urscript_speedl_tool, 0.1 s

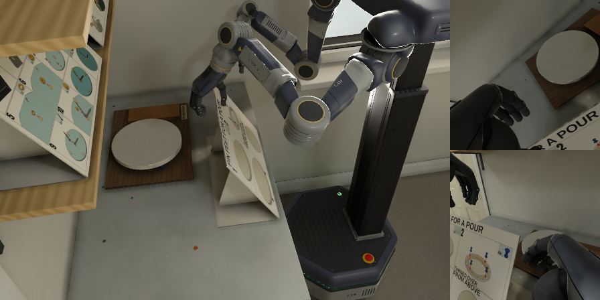R -26 845 1280, 15 72 -68, -91 -16 -37, 63, tips 15 8 124, 21 85 125, 4 85 125, -12 86 121, -28 88 109. L -77 779 1004, 19 98 2, 98 -19 11, 45, tips 15 -17 125, 21 -77 125, 4 -77 125, -12 -77 122, -27 -79 109. Base. Camera 1088, -4 69 72, 100 5 0

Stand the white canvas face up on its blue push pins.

halt
